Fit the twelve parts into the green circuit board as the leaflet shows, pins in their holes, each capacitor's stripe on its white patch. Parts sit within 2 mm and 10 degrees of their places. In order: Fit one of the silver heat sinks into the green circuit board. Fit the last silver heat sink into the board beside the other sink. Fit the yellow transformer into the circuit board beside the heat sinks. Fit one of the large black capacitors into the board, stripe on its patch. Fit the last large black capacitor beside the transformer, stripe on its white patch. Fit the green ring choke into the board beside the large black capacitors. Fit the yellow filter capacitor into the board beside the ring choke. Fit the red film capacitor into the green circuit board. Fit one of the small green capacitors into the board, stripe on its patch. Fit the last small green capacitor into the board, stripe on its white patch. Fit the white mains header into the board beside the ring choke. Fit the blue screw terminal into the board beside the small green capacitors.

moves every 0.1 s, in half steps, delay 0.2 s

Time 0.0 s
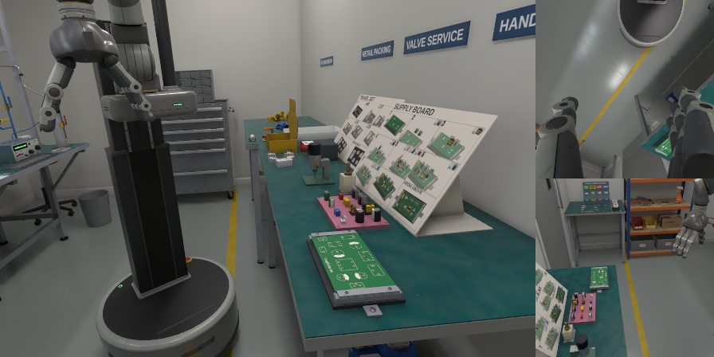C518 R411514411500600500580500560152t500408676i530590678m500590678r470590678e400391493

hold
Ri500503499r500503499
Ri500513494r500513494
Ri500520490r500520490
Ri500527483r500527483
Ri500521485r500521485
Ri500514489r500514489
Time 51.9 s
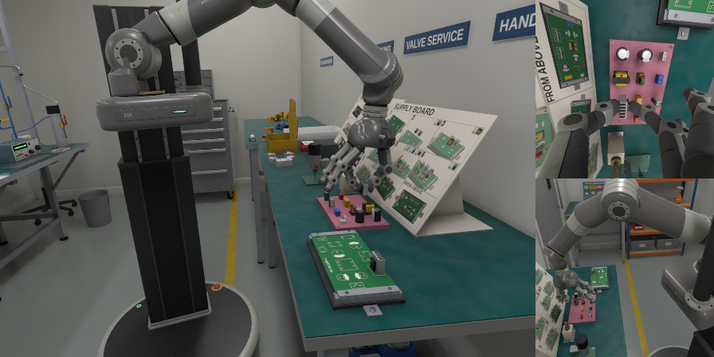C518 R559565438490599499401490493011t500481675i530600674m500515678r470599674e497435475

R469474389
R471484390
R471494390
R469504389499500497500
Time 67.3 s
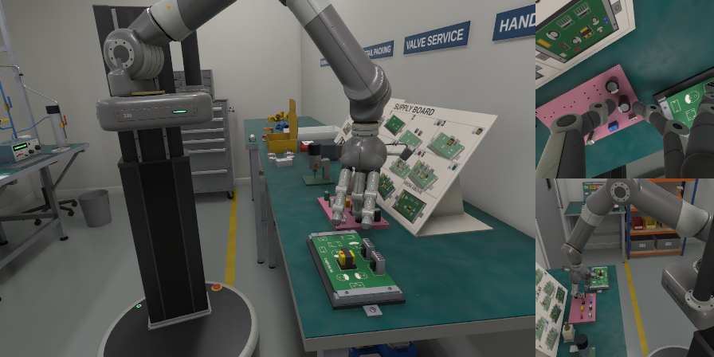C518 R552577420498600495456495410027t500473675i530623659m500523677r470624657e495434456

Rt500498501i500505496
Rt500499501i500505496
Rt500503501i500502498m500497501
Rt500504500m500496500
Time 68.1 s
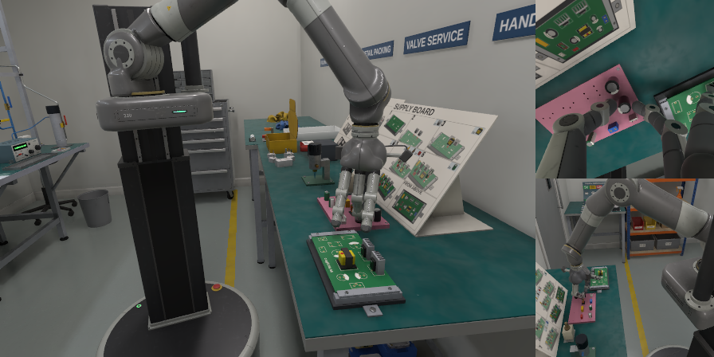C518 R552577420498600495457495410022t500476676i530622660m500521678r470625657e495435456

Rt500505498i500502498m500492497r500498501
Rt500510496i500498501m500483493r500495504
Rt500515494i500495504m500476489r500493506
R500494500t500514494i500493505m500477490r500492506
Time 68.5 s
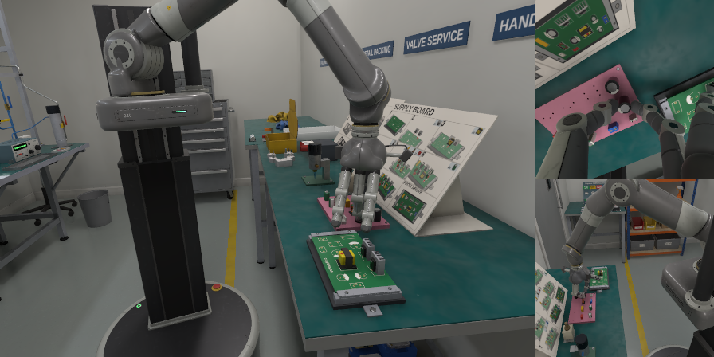C518 R552577420498600495457495410017t500479676i530620662m500519678r470622659e495435456

R500486500t500515494i500495504m500476490r500492506
R500480500i500497502r500492506
R497478497i500499500r500492505
R492474483i500499501r500492505
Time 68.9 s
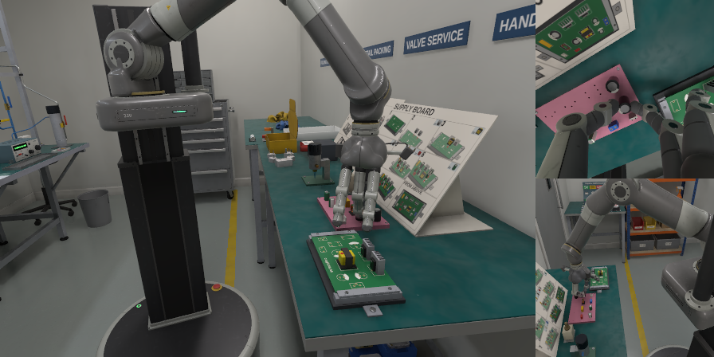C518 R552574420498600495456495410016t500479675i530610669m500518678r470613666e494433456

R485470463i500496502r500492505
R475468431i500494503r500492505
R466472407499500502500i500496502r500492505
R463480397i500495503r500494503
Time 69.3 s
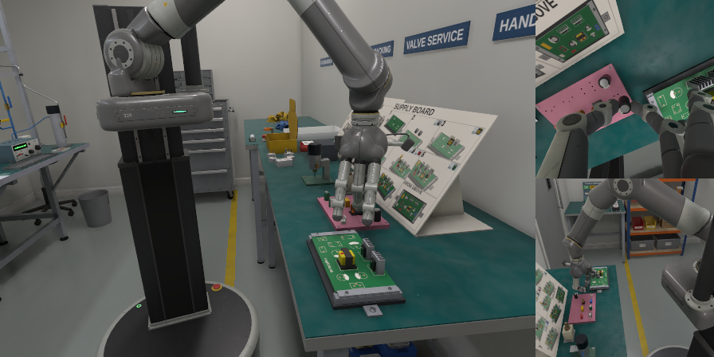C518 R549568412498600495457495410016t500479675i530605672m500518678r470603672e491429452

R465490403i500494503r500497501
R471504425
R482512451i500497501r500498501
R492512477i500497501r500497501
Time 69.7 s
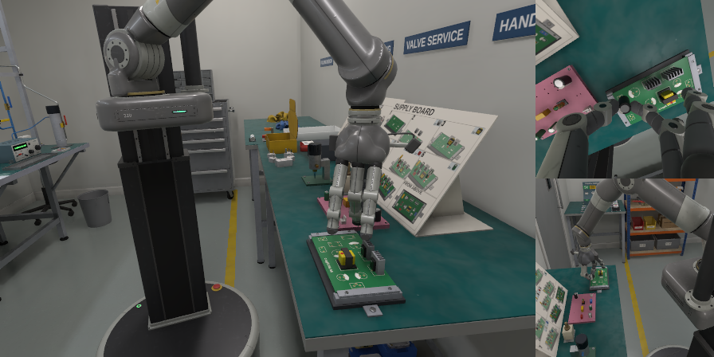C518 R541566391497600495457494410016t500479675i530598675m500518678r470597675e488429441

R498510495
hold
hold
hold
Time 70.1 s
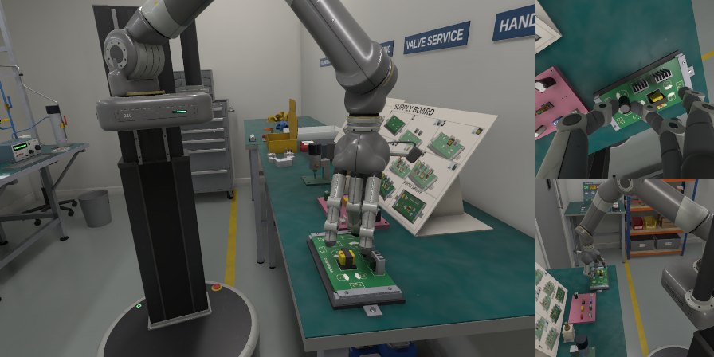C518 R541568388497600495457494410016t500479675i530596676m500518678r470594676e488431438

R499510502500502500500
R499520502
R500520500
R501514498
R498512499
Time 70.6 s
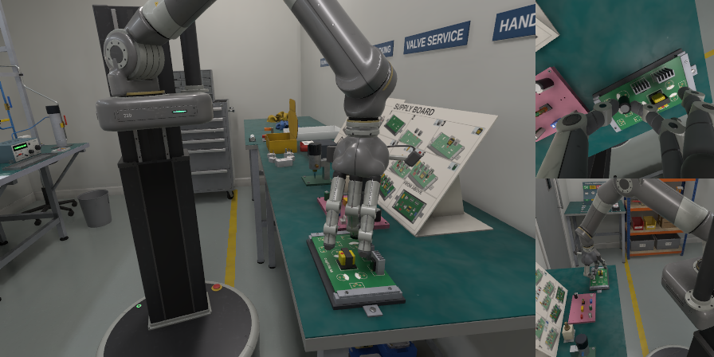C518 R540571389497600495456494411016t500479675i530596676m500518678r470594676e489433438

R500510500
R500510500
R500508500
hold
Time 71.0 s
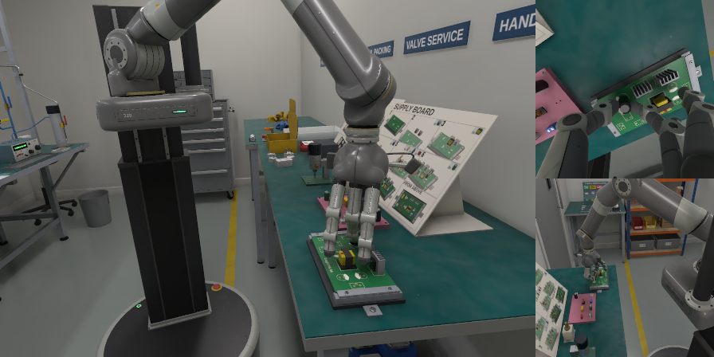C518 R541574388497600495456494410016t500479675i530596676m500518678r470594676e490435437

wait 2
Rt500508498m500488496
Rt500499500m500499500
Rt500498500m500501500
Rt500497500m500502500
